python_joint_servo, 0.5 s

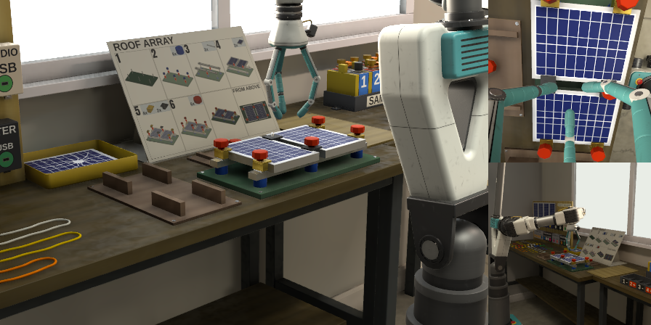R joints 114 44 -100 95 -78 91 75, 545 -159 117, -1 0 -100, -91 42 1, 42, tips 0 -27 200, 24 14 200, -24 14 199. Torso joints 260. Base. Camera -685 1087 525, 71 -64 -29, -67 -74 0
arm.servo_j([1.989, 0.776, -1.748, 1.664, -1.354, 1.590, 1.308])
arm.gripper.move(0.042)
arm.move_thumb(0.000, -0.027, 0.200)
arm.move_index(0.024, 0.014, 0.200)
arm.move_middle(-0.024, 0.014, 0.199)
torso.move(0.260)
base.move(0.000, 0.000, 0.000)

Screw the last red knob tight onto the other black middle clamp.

arm.servo_j([1.904, 0.532, -1.735, 1.073, -1.385, 1.612, 0.258])
arm.move_thumb(0.000, -0.028, 0.199)
